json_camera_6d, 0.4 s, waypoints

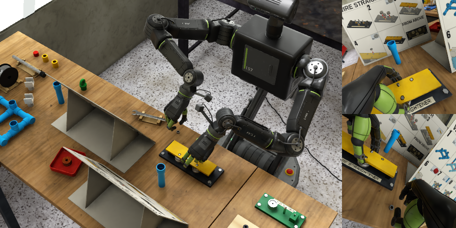R 26 53 1948, 2 69 72, -73 51 -46, 10, tips 17 29 106, 18 65 107, 7 43 74, -10 40 66, -21 39 60. L 77 163 1825, -23 47 85, 61 -61 50, 58, tips 15 -11 125, 24 -84 125, 6 -84 126, -10 -43 56, -22 -41 51. Base. Camera 1497, -2 -68 -73
{"right": {"position": [0.026, 0.053, 1.948], "rotation": [0.687, 0.517, -0.511, -0.726, 0.508, -0.463], "gripper": 0.010, "thumb": [0.017, 0.029, 0.106], "index": [0.018, 0.065, 0.107], "middle": [0.007, 0.043, 0.074], "ring": [-0.010, 0.040, 0.066], "little": [-0.021, 0.039, 0.060]}, "left": {"position": [0.077, 0.163, 1.825], "rotation": [-0.756, -0.638, 0.147, 0.612, -0.609, 0.504], "gripper": 0.058, "thumb": [0.015, -0.011, 0.125], "index": [0.024, -0.084, 0.125], "middle": [0.006, -0.084, 0.126], "ring": [-0.010, -0.043, 0.056], "little": [-0.022, -0.041, 0.051]}, "base": [0.000, 0.000, 0.000]}

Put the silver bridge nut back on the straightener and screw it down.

{"right": {"position": [0.027, 0.055, 1.951], "rotation": [0.717, 0.494, -0.491, -0.696, 0.531, -0.483], "gripper": 0.011, "thumb": [0.017, 0.028, 0.106], "index": [0.018, 0.064, 0.107], "middle": [0.006, 0.043, 0.074], "ring": [-0.010, 0.040, 0.066], "little": [-0.021, 0.039, 0.060]}, "left": {"position": [0.078, 0.145, 1.803], "rotation": [-0.756, -0.638, 0.147, 0.612, -0.610, 0.503], "gripper": 0.076, "thumb": [0.015, -0.001, 0.125], "index": [0.024, -0.091, 0.126], "middle": [0.006, -0.092, 0.126], "ring": [-0.010, -0.040, 0.061], "little": [-0.021, -0.039, 0.056]}, "base": [0.000, 0.000, 0.000]}
